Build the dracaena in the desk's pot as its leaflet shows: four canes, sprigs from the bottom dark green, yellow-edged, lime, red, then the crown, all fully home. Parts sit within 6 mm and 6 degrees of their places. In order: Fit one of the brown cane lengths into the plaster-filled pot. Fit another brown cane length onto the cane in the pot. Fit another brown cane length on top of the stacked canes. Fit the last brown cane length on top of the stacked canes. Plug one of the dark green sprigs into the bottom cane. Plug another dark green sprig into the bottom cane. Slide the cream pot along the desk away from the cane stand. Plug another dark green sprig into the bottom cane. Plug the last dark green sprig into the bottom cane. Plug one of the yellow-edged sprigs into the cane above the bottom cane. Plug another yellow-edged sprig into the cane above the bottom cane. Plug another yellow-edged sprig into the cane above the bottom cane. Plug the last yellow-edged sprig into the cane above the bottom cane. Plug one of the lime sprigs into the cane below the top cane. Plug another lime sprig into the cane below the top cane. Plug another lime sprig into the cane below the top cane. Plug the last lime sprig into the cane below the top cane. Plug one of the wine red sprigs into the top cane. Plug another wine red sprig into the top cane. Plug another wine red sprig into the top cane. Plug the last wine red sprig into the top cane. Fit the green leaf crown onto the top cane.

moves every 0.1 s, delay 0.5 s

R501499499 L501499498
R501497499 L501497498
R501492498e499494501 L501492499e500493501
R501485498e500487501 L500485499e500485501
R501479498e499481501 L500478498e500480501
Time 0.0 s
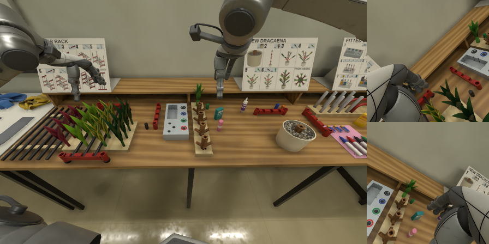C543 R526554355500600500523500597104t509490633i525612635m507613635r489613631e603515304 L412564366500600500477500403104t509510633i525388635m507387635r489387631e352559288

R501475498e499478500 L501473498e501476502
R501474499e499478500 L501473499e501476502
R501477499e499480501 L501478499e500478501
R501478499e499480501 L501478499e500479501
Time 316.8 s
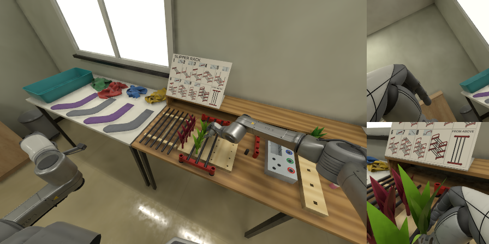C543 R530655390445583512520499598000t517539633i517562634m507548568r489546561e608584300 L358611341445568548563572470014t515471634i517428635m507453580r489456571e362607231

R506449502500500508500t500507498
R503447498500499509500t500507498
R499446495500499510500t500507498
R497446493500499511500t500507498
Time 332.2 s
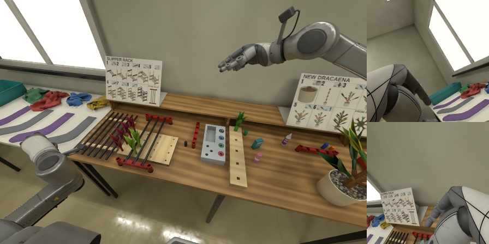C543 R532546373415552504511512599014t515529635i516572636m507547580r489544571e636543284 L359612341445569548563572470014t515471634i517428635m507453580r489456571e366607234

hold
hold
hold
hold
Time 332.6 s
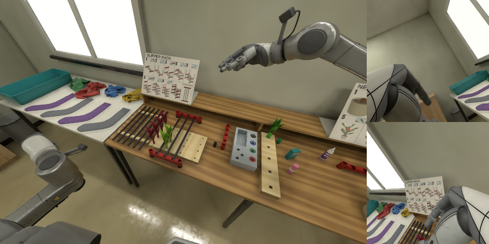C543 R533546374415552504511512599014t515529635i516572636m507547580r489544571e634544285 L359612341445569548563572470014t515471634i517428635m507453580r489456571e365607233

hold
hold
hold
hold
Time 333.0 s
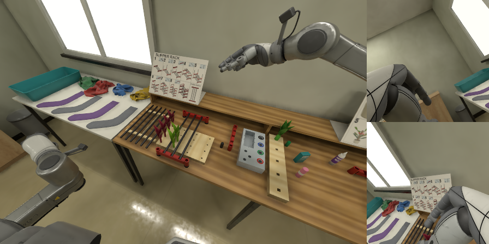C543 R533546374414552504512512599014t515529635i516572636m507547580r489544571e631544287 L359612341445568548563572470014t515471634i517428635m507453580r489456571e362608231

hold
hold
R498505499500500499500
R496511500500500498500
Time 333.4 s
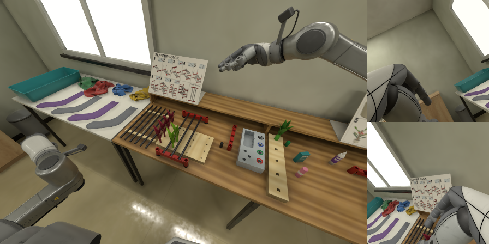C543 R532546374414552504511511599014t515529635i516572636m507547580r489544571e631543287 L358612341445568548563572470014t515471634i517428635m507453580r489456571e362607231

R493521502500500497500
R491529503500501496500
R488539505500501494500
R486545506501501493500
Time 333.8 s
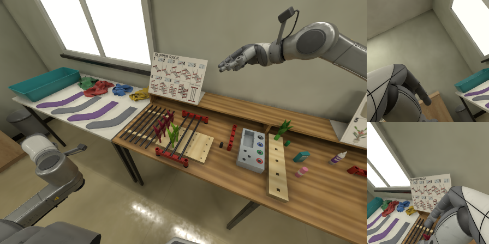C543 R532546374414552504511512599014t515529635i516572636m507547580r489544571e631543287 L358612341445568548563572470014t515471634i517428635m507453580r489456571e362607231

R484548506501501492500
R484549507500501491500
R484549507500500491500
R485550507500500492500
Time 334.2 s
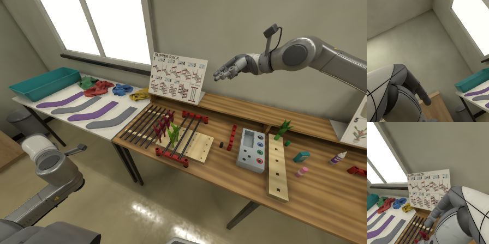C543 R529557375417556504513511599014t515529635i516572636m507547580r489544571e629545289 L358612341445568548563572470014t515471634i517428635m507453580r489456571e362607231

R486550506500501492500
R486550506500501491500
R486549506501501491500
R487550506501501491500
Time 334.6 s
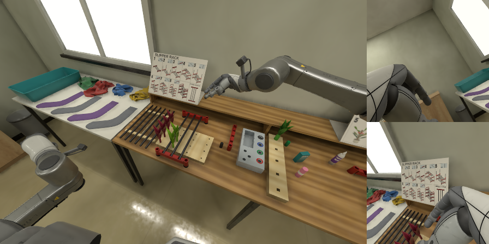C543 R522579379425566505514509599014t515529635i516572636m507547580r489544571e624550295 L358612341445568548563572470014t515471634i517428635m507453580r489456571e362607231

R487551506501500492500
R485550505501500492500
R483549505501501493500
R480548505501501493500
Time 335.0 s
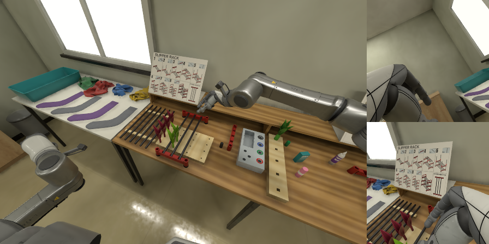C543 R516601382433574505516508598014t515529635i516572636m507547580r489544571e616557301 L358612341445568548563572470014t515471634i517428635m507453580r489456571e362607231

R478546505502501494500
R477541505502501495500
R479534504502501496500
R482527502502501496500
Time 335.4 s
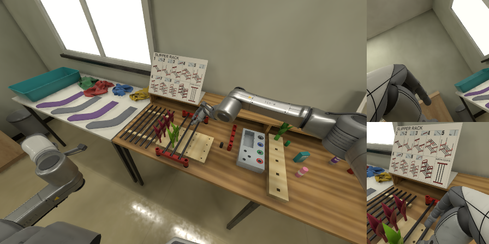C543 R510624385442582506516505599014t515529635i516572636m507547580r489544571e606566307 L359612341445568548563572470014t515471634i517428635m507453580r489456571e362607231

R487519501
R491512501
R496505500
hold
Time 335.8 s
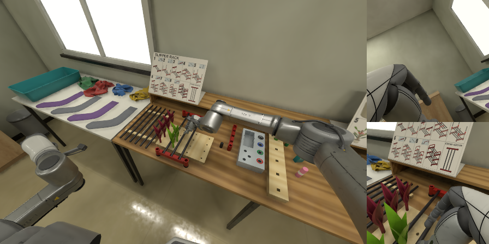C543 R500643388449586507517502598014t515529635i516572636m507547580r489544571e593576311 L359612341445568548563572470014t515471634i517428635m507453580r489456571e362607231

hold
R498504499500500499500t501503500i500497500
R496509500t500504499i500496499
R494511500t501509498i501492498m500500498r500500498
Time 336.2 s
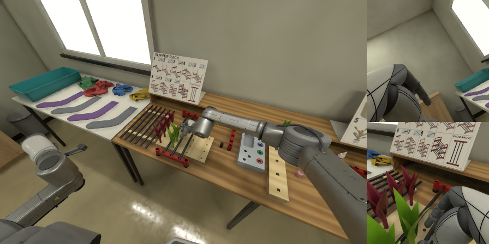C543 R495651389452587509518500598014t515529635i516572636m507547580r489544571e585581313 L359612341445568548563572470014t515471634i517428635m507453580r489456571e362607231

R493512500t500501500i500499500m500500501r500500501
R493513500m500500501
R493512500501501500500
R494511500
R495509499
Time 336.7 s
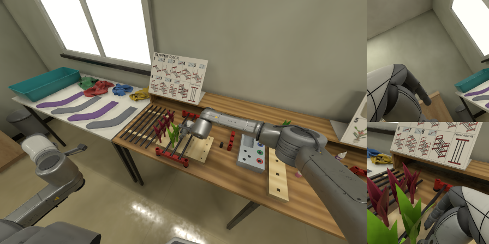C543 R494653390453588509518500598010t515532634i516570636m507547580r489544571e582582313 L359612341445568548563572470014t515471634i517428635m507453580r489456571e362607231

R498505499
hold
R500499499
hold
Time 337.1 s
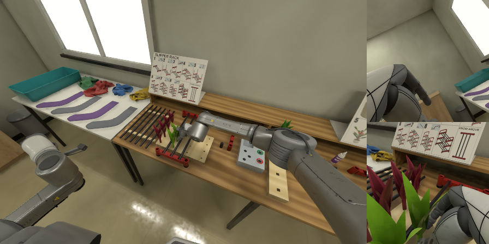C543 R491659390453588509518500598008t516533634i517568635m507547580r489544572e578586313 L359612341445568548563572470014t515471634i517428635m507453580r489456571e362607231

Rt500502500i500498500
Rt501505500i500495500
Rt501505500
Rt501505500i501494500
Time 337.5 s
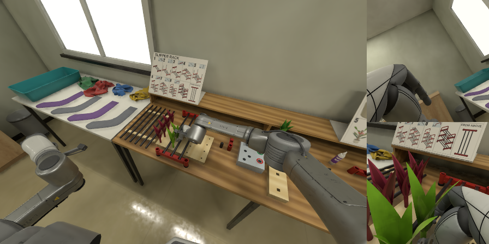C543 R489662391453588509519500598009t516533634i517569636m507547580r489544572e575588313 L359612341445568548563572470014t515471634i517428635m507453580r489456571e362607231

Rt501504500i501495500
Rt500501500i500498500
Rt500505498i500495498m500500499r500500499
Rt501509496i501491496m500500497r500500497
R501498499t501512496i502489496m500500496
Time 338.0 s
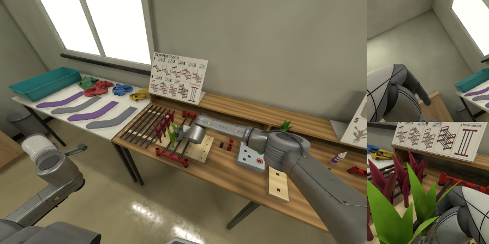C543 R489662391453588509519500598003t516537634i517565636m507547580r489544572e575588313 L359612341445568548563572470014t515471634i517428635m507453580r489456571e362607231

R501494499t501511496r500500497
R501489499t501511497m500500497r500500497
R500486498t501510497m500500497r500500497
R501484499t501510497m500500497r500500497
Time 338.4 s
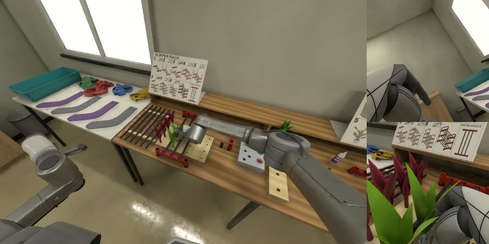C543 R489662391453588509519499598001t516538635i517563636m507547580r489544572e575588313 L359612341445568548563572470014t515471634i517428635m507453580r489456571e362607231

R503484501500499499500t501510497m500500497r500500497
R504483503500499498500
R506480504501499497500t501510497m500500497r500501497
R509475505502499496500
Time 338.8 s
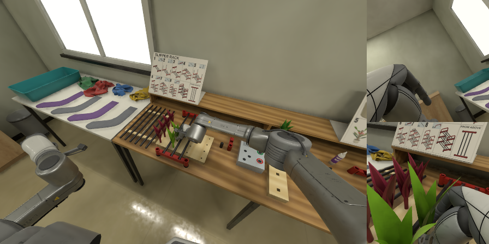C543 R489660391453588510519499598000t517539634i517562635m507547576r489544568e576587313 L359612341445568548563572470014t515471634i517428635m507453580r489456571e362607231

R512469507502498495500t501510497m500500497r500501498
R514463508502498493500
R516456508503499490500t501510497m500501498r500501499
R518452506504499488500
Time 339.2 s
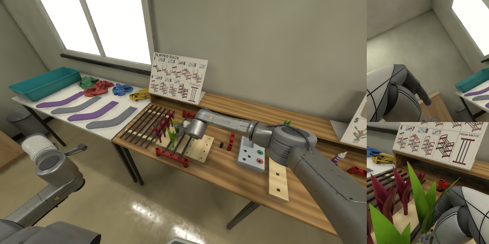C543 R490654391454588509518499598000t517540634i517561635m507547573r489544564e578582314 L359612341445568548563572470014t515471634i517428635m507453580r489456571e362607231

R519450505505500487500
R519449503506500486500
R520449502506500485500
R520449500505501485500
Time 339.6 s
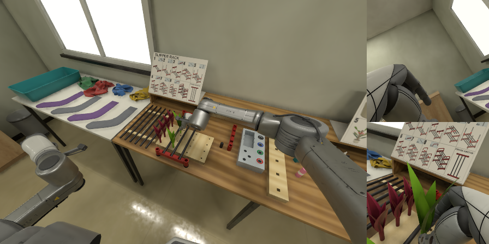C543 R495641395461591511516495599000t517540634i517561635m507547570r489545561e581572317 L359612341445568548563572470014t515471634i517428635m507453580r489456571e362607231

R519449499505501486500
R519449499505501486500
R517451498504501487500
R515454499503502488500
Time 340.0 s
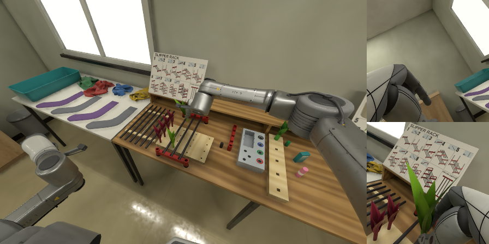C543 R504621398478596518513485598000t517540634i517561635m507548569r489546561e584555319 L359612341445568548563572470014t515471634i517428635m507453580r489456571e362607231

R512462499502502490500
R510469499502501492500
R507478499502501495500
R505485499501501497500
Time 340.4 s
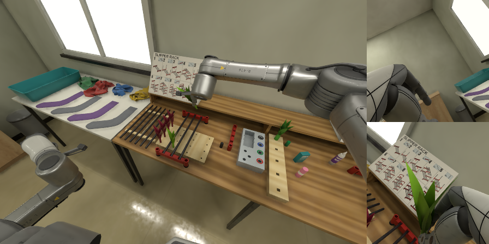C543 R512599398499597526510475596000t517540634i517561635m507548569r489546561e585537318 L359612341445568548563572470014t515471634i517428635m507453580r489456571e362607231

R503493499
Re499503501
hold
hold
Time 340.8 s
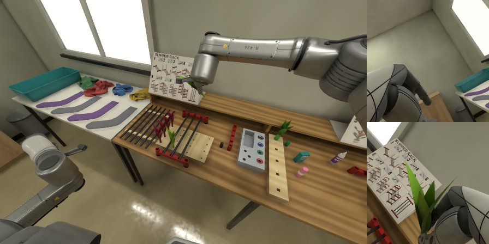C543 R518583398514595529508470595000t517540634i517561635m507548569r489546561e585525316 L359612341445568548563572470014t515471634i517428635m507453580r489456571e362607231

hold
B499495494
B497485484
B494473472
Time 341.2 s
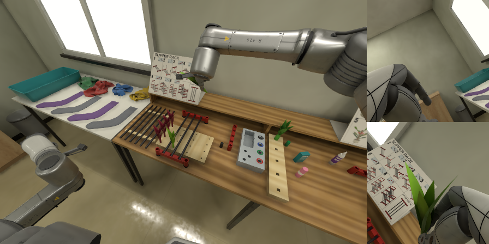C543 R520579399517594530508469595000t517540634i517561635m507548569r489546561e584522316 L359612341445568548563572470014t515471634i517428635m507453580r489456571e362607231

B492463461
B490455450
B487448442
B485441436
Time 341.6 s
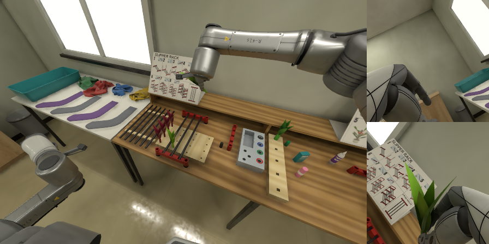C543 R520579398517594530508469595000t517540634i517561635m507548569r489546561e585523315 L359612341445569548563572470014t515471634i517428635m507453580r489456571e363607231

B484437432
B484435429
B483435428
B484436429
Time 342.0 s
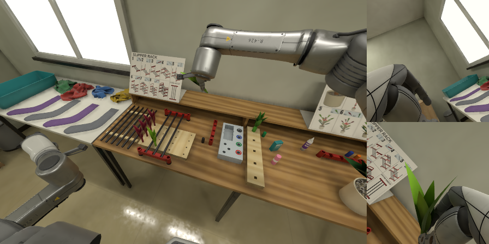C543 R521579398517594530508469595000t517540634i517561635m507548569r489546561e586522315 L360611340445568548563572470014t515471634i517428635m507453580r489456571e363607231

B485439432
B486444438
B488451446
B491459455
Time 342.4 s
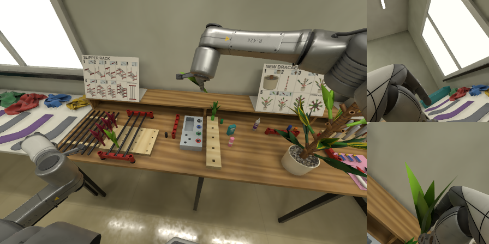C543 R520579398517594530508469595000t517540634i517561635m507548569r489546561e585522315 L359612340445568548563572470014t515471634i517428635m507453580r489456571e362607230

B493468465
R497500500500500499500 B495479477
B498490489
hold
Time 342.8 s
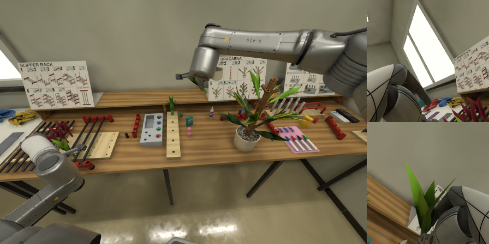C543 R519579398516594530508469595000t517540634i517561635m507548569r489546561e583523316 L358611340445568548563572470014t515471634i517428635m507453580r489456571e361607231

hold
hold
R503498498
hold
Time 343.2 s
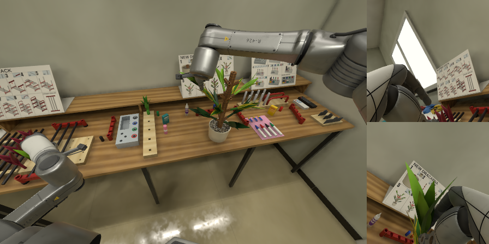C543 R519579399516594530508469595000t517540634i517561635m507548569r489546561e582523316 L358611341445568548562572470014t515471634i517428635m507453580r489456571e361607231

hold
hold
hold
hold
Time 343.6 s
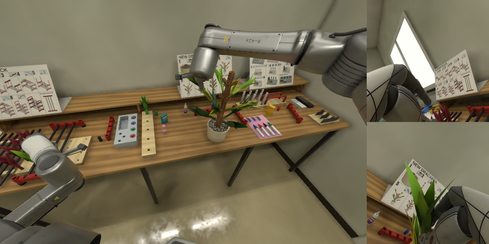C543 R519579399517594530508469595000t517540634i517561635m507548569r489546561e584523316 L359612341445569548563571470014t515471634i517428635m507453580r489456571e363607231

R505500500500500499500
R510502501500501497500
R517505503500502496500
R521507505500502494500
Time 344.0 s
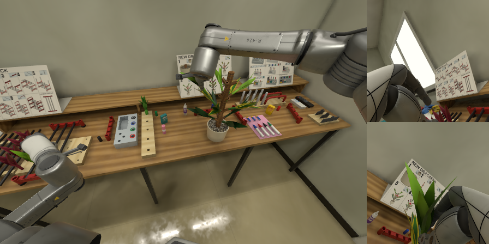C543 R519579399517594530508469595000t517540634i517561635m507548569r489546561e584523316 L359612341445568548563572470014t515471634i517428635m507453580r489456571e362607231

R523508507500502493500
R522508506500502493500
R516507504499502495500
R509506502500501497500
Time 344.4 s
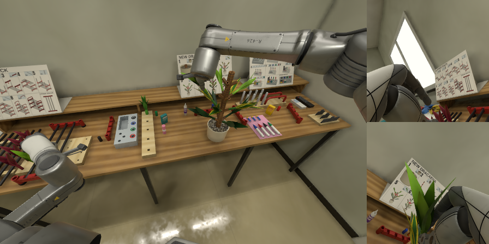C543 R521579399519594529508469595000t517540634i517561635m507548569r489546561e584523316 L359612341445568548563572470014t515471634i517428635m507453580r489456571e362607231

R504503500500500498500
hold
hold
hold
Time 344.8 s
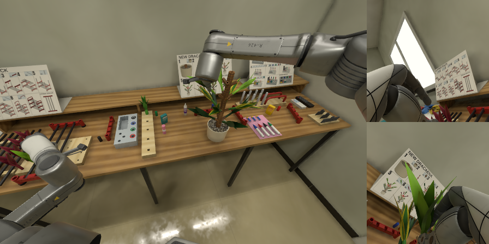C543 R531583402529591528507468595000t517540634i517561635m507548569r489546561e585523315 L359612341445568548563572470014t515471634i517428635m507453580r489456571e362607231

hold
R503500499
R506501499500500501500
R507502499
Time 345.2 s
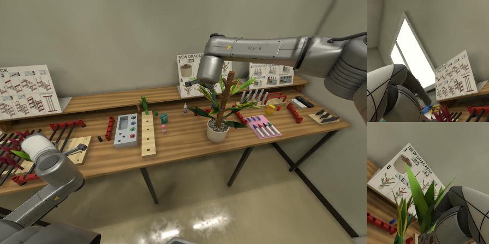C543 R533585403532591528507469595000t517540634i517561635m507548569r489546561e585524316 L359612341445568548563572470014t515471634i517428635m507453580r489456571e362607231

R506502500
R506502500
R506503500
R507504500
R507505500
R507505499
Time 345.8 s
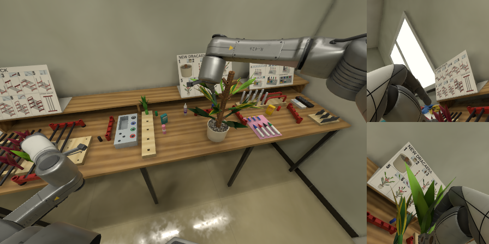C543 R534585403531591527507469595000t517540634i517561635m507548569r489546561e587524315 L359612341445568548563572470014t515471634i517428635m507453580r489456571e362607231

R507505499
hold
R502500499
hold
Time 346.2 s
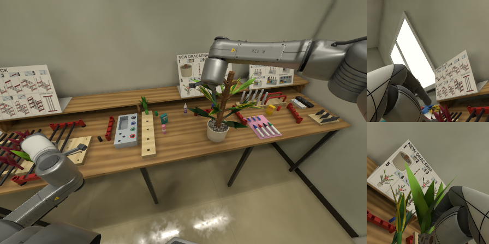C543 R537587404531591527507469595000t517540634i517561635m507548569r489546561e588525315 L359612341445568548563572470014t515471634i517428635m507453580r489456571e362607231

hold
hold
hold
Rt501504499i501495498
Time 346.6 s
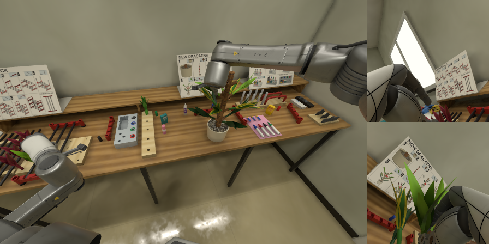C543 R539590404531591527507469595000t517540634i517561635m507548569r489546561e589527315 L359612341445568548563572470014t515471634i517428635m507453580r489456571e362607231

Rt500500499i500499500
Rt500499500i500501500
hold
Rt500499500i500501500
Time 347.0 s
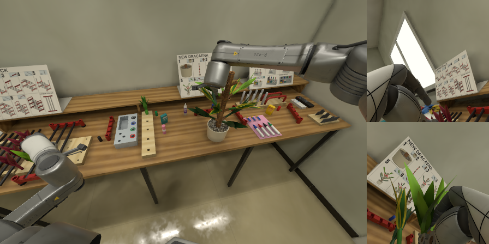C543 R539590404531591527507469595000t517540634i517561635m507548569r489546561e589527315 L359612341445568548563572470014t515471634i517428635m507453580r489456571e362607231

Ri500501500
Rt499496500i499506500m500500501r500500501
Rt499492500i499509500m500499505r500498505
Rm500500505r500499506
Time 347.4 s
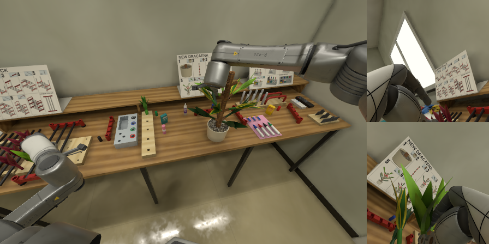C543 R539590404531591527507469595001t517538634i517562635m507548569r489546561e589527315 L359612341445568548563572470014t515471634i517428635m507453580r489456571e362607231

Rm500497505r500499506
Rm500498505r500499505
Rr500499504
R501496498
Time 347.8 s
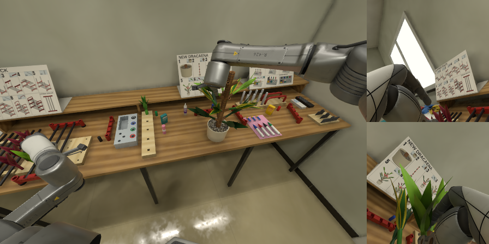C543 R539590404531591527507469595004t516537634i517564635m507548569r489546561e589527315 L359612341445568548563572470014t515471634i517428635m507453580r489456571e362607231

R502491496m500501502
R503487494r500500501
R504485493m499501502
R503484493500500501500
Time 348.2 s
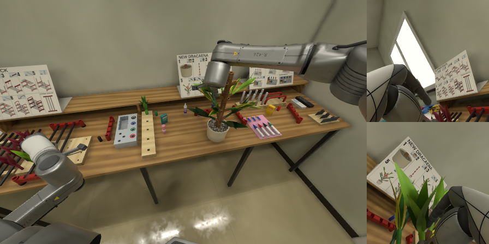C543 R539590404531591527507469595013t515530634i517572635m507546576r489544568e589527315 L359612341445568548563572470014t515471634i517428635m507453580r489456571e362607231

R502483493
R501481491500499502500m500501501
R497477487500497504500
R492474480500496506500
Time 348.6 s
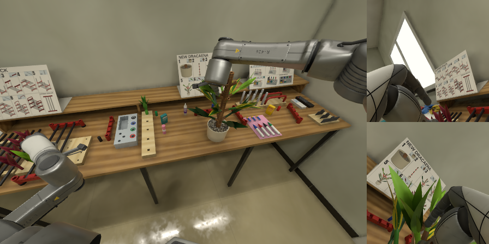C543 R540587403531591528507469595014t515529634i517572636m507546578r489543571e591525314 L359612341445568548563572470014t515471634i517428635m507453580r489456571e362607231

R486472472500497508500
R481476465500497509500
R476485459499496511500
R473496457498496511500
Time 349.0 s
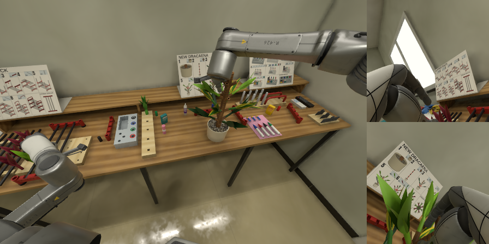C543 R540580400529591528507469595014t515529634i517572636m506547579r489543571e593521312 L359612341445568548563572470014t515471634i517428635m507453580r489456571e362607231

R473506460499496511500
R475511465499496510500
R478511472499497507500
R482509479499498505500
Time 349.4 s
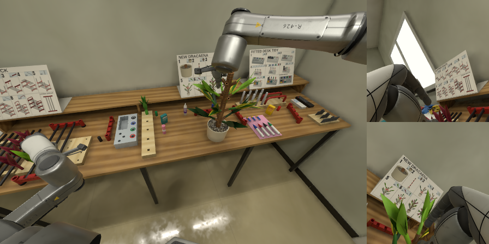C543 R534569390518594530506469595014t515529634i517572636m507547580r489543571e598515307 L359612341445568548563572470014t515471634i517428635m507453580r489456571e362607231

R487506486499498504500
R493503491
hold
hold
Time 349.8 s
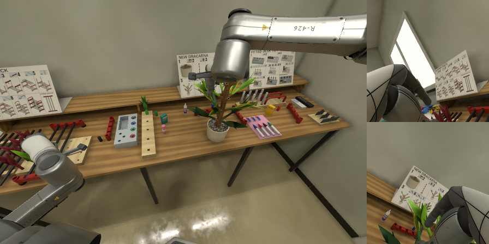C543 R521570374501595530505470595014t515529634i517572636m507547580r489543571e602515306 L359612341445568548563572470014t515471634i517428635m507453580r489456571e362607231

hold
hold
hold
B499503501
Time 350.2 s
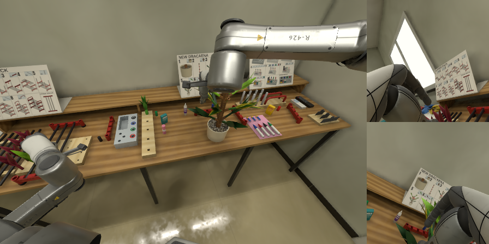C543 R515573367495596529504471596014t515529634i517572636m507547580r489543571e600517307 L359612341445568548563572470014t515471634i517428635m507453580r489456571e362607231

B497509502
B495515503
B493521504
B491527505
B489533507
B487539508
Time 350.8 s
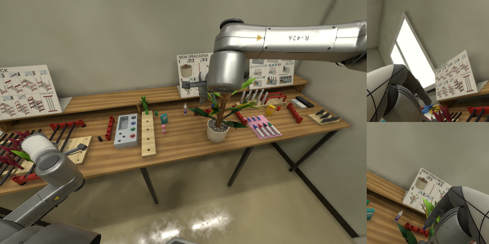C543 R515573367495596529504472596014t515529634i517572636m507547580r489543571e600517307 L358612341445568548563572470014t515471634i517428635m507453580r489456571e362607231

B486544509
B484548510
B482552511
B481556512
